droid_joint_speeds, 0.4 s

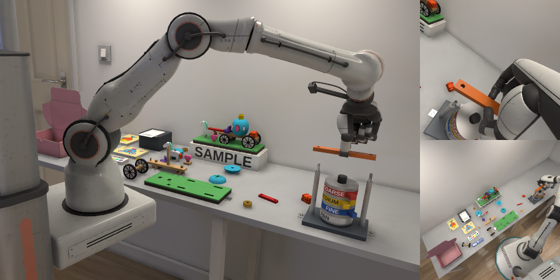R joints 53 36 67 17 74 -99, 584 -474 217, 2 -1 -100, 98 20 1, 9, tips 24 44 154, 25 83 156, 9 64 89, -15 61 79, -31 60 72. Torso joints 462. Base. Camera -429 -768 532, 75 59 -28, 63 -78 5

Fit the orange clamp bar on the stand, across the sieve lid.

[0.06, 0.07, 0.04, 0.07, -0.03, -0.13, 1.00, 0.000, 0.000, 0.000, 0.000, 0.000, 0.000, 0.000, 0.000, 0.000, 0.000, 0.000, 0.000, 0.000, 0.000, 0.000, 0.000, 0.000, 0.000, 0.000]
